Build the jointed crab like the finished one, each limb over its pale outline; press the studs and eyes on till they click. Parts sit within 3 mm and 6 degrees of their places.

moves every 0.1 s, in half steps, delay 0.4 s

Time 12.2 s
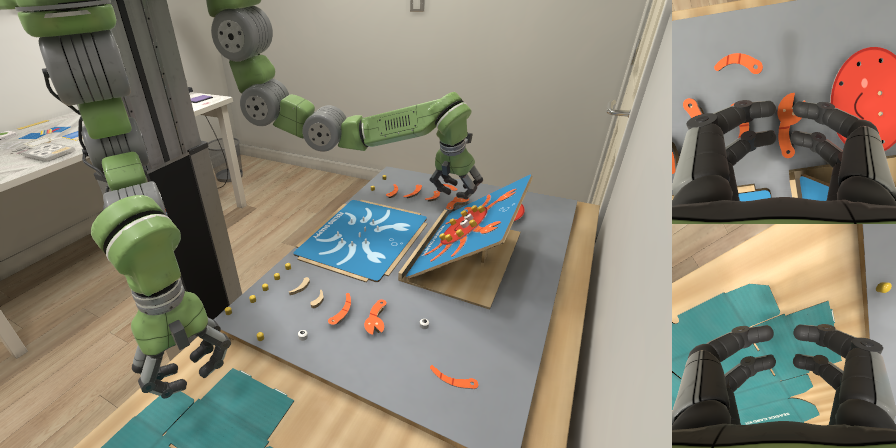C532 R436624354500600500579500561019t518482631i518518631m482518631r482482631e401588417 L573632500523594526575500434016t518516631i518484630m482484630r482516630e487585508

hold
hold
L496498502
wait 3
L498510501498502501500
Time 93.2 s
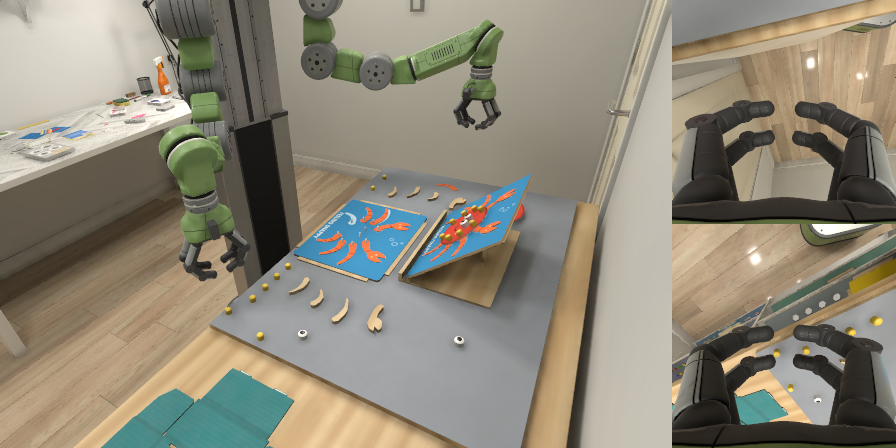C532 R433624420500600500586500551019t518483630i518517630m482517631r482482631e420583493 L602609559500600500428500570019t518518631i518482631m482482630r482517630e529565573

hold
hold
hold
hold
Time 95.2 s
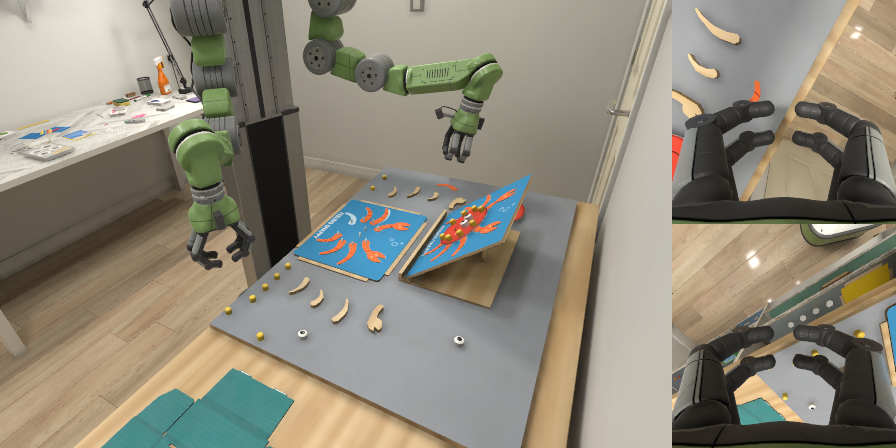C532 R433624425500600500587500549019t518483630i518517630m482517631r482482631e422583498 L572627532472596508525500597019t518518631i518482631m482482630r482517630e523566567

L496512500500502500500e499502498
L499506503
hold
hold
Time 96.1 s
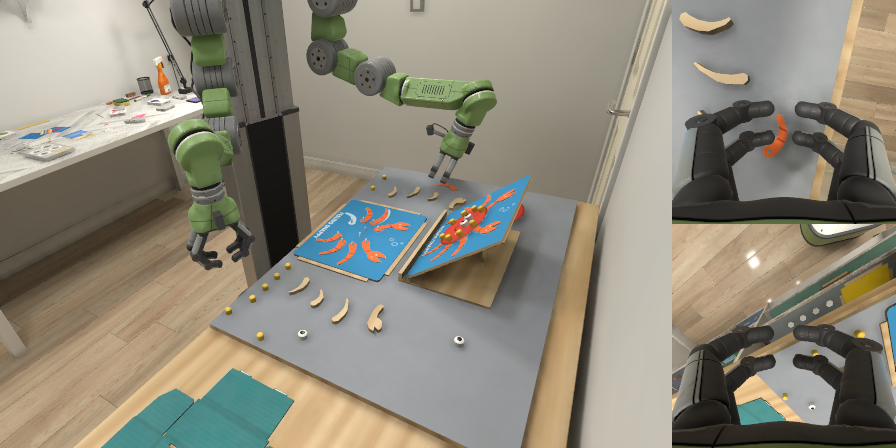C532 R433624425500600500587499549019t518483630i518517630m482517631r482482631e422583498 L567634528468594514540500592019t518518631i518482631m482482630r482517630e524567564

hold
L498498501
hold
L496504502
L494514500499498498500
L494520500
L498520501500498500500
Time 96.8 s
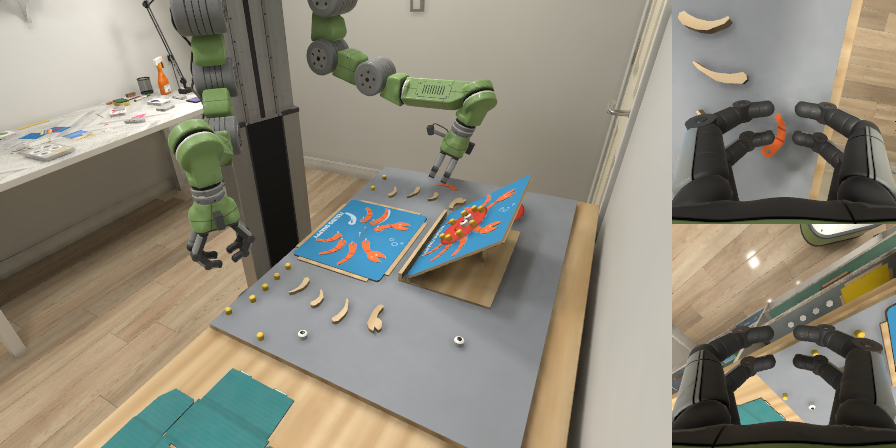C532 R433624425500600500587500549019t518483630i518517630m482517631r482482631e422583498 L567634528468594514540500592019t518518631i518482631m482482630r482517630e524567564

L501516502
L501512502
L498508501
Lm500500501
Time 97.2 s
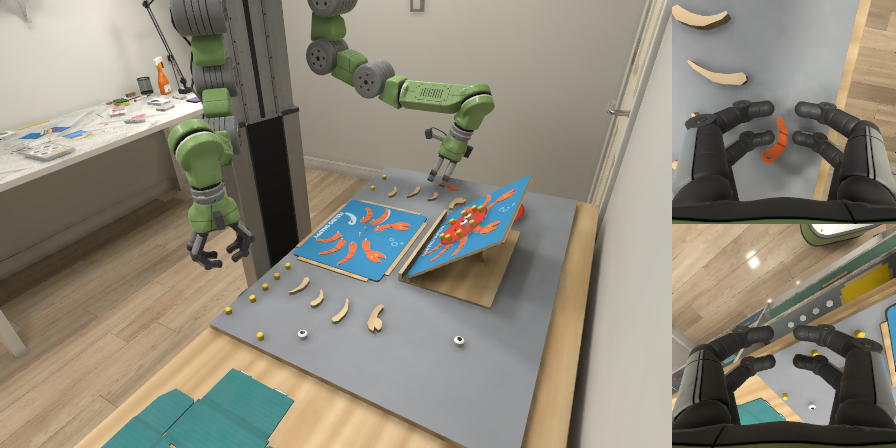C532 R433624425500600500587499549019t518483630i518517630m482517631r482482631e422583498 L566638528469594513539500592019t518518631i518482631m482482630r482517630e523569564

Lr500500501
hold
L499504503r500500502
Lt500495500i500505500m500504501r500496501
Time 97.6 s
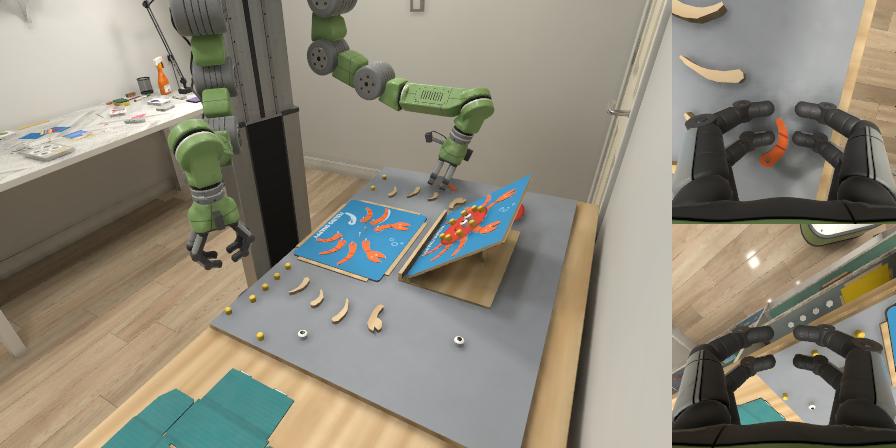C532 R433624425500600500587499549019t518483630i518517630m482517631r482482631e422583498 L566639528469594513539500592019t518518631i518482631m482483629r482518630e523570564

hold
Lt500495500i500505500
Lt500496500i500505500m500505501r500495501
Lt500497500i500505500
Lt500497500i500505500m500505501r500495501
Lt500497500i500505500m500505500r500495500
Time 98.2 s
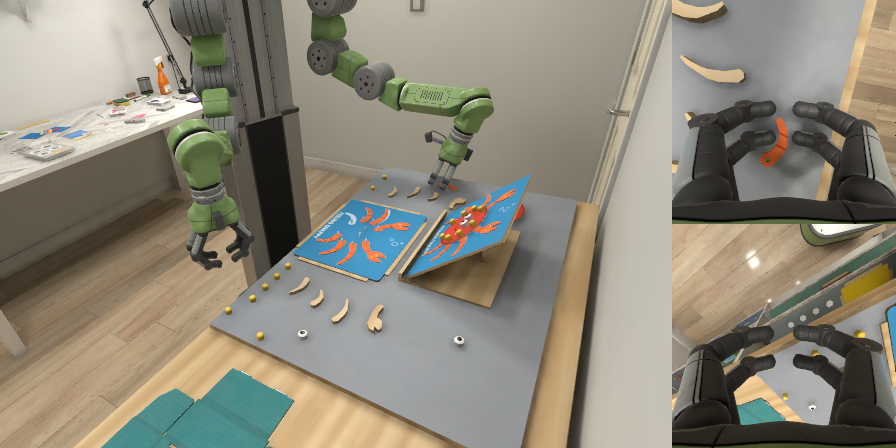C532 R433624425500600500587499549019t518483630i518517630m482517631r482482631e422583498 L566639528469594513539500592011t518514631i518486631m482485630r482516630e523570564

Lt500496500i500505500m500505500r500495500
Lt500496500m500505500r500495500
Lt500496500m500501500r500499500
L497502503t500500499i500503498m500503499r500497499
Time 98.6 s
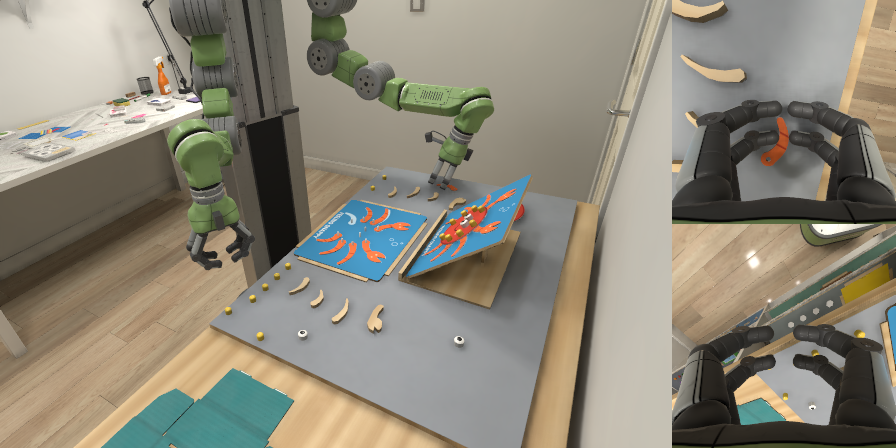C532 R433624425500600500587499549019t518483630i518517630m482517631r482482631e422583498 L566639528469594513539500592001t518510631i518492631m482489631r482512631e523570564

L498496505t500500498i500504497m500504498r500496498
L492484501501502502500
L485470495498504501500
L468466485500508500500
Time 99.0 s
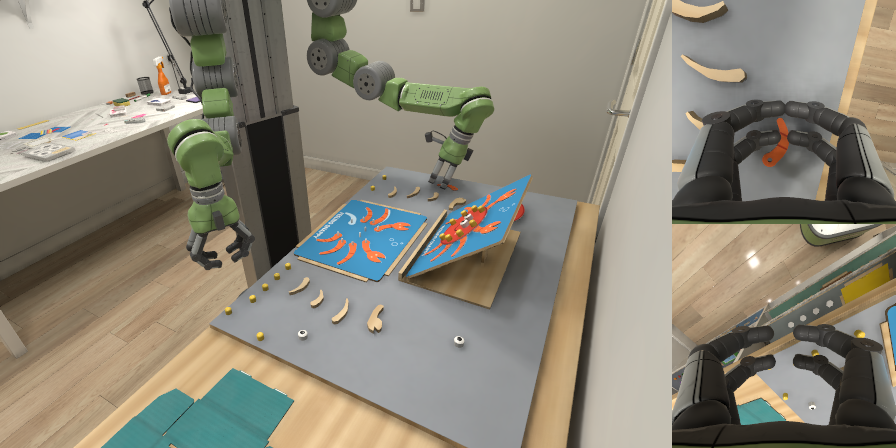C532 R433624425500600500587499549019t518483630i518517630m482517631r482482631e422583498 L566639528469594513539500592000t518507632i518494632m482489631r482512631e523570564

L447472476500514500500
L422482463500520500500
L402492450500528500500
L390498443501530502500e459498491
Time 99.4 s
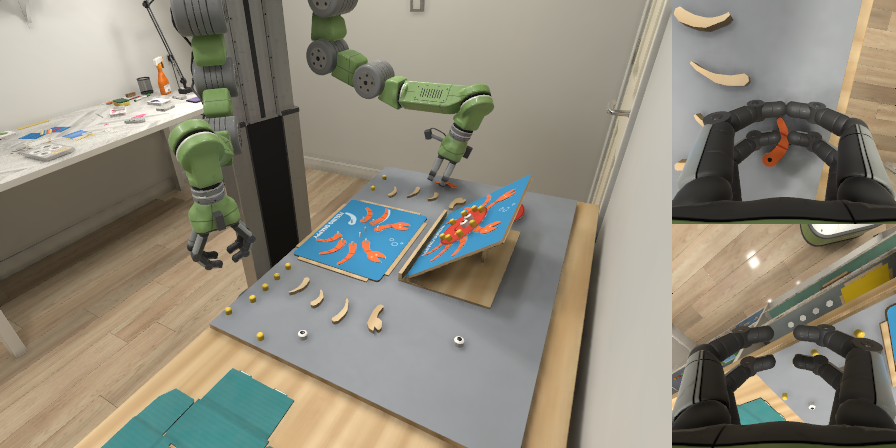C532 R434624425500600500587500549019t518483630i518517630m482517631r482482631e422583498 L564635527469594513541501591000t518508630i518495630m482489631r482512631e521568564

L388500442501532502500e465498488
L388500442499532503500e468502485
L385500441499532503500e472506479
L385498441498530501500e473502472
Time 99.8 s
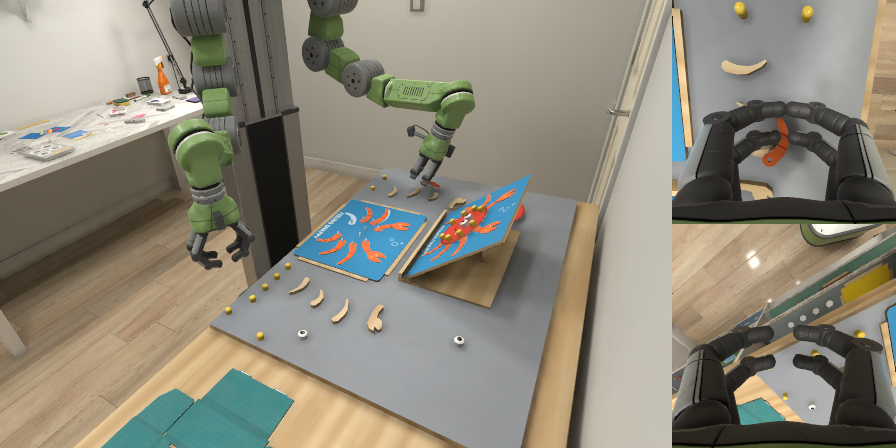C532 R433624425500600500587500549019t518483630i518517630m482517631r482482631e422583498 L546631518473594519556500583000t518508630i518495630m482489631r482512631e512567564

L386498443498530501500
L396500447499528503500
L413502456499524503500
L438502469499518503500
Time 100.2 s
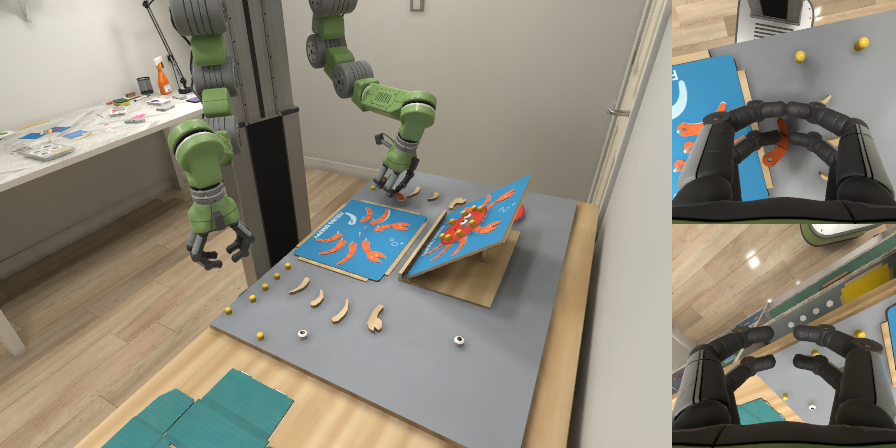C532 R433624425500600500587500549019t518483630i518517630m482517631r482482631e422583498 L522631505478594525574499568000t518508630i518495630m482489631r482512631e505568560

L462502481498510501500
L481502491498504501500
L492502497
hold
